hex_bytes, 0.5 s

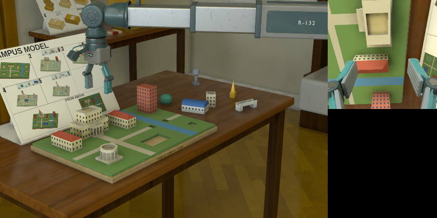R -204 490 1597, 0 100 1, -77 -1 64, 72. Base. Camera 646, 0 33 94, 100 0 0

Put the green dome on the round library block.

21789A848800800800402800800800
